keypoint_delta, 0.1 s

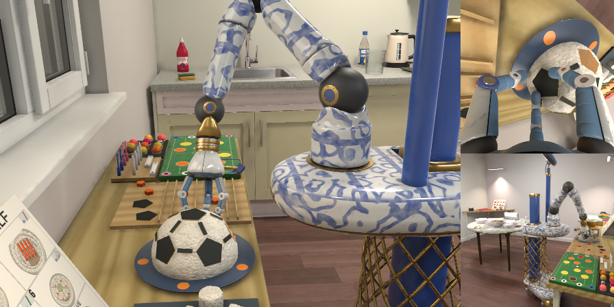R -74 473 989, -7 90 -42, -11 -43 -90, 43, tips 0 -27 145, 28 13 146, -28 13 146. Base. Camera 536, -1 31 95, 100 2 0

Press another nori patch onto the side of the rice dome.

R500500501498493488501506514t500500500i493499499m507499498 B500500500
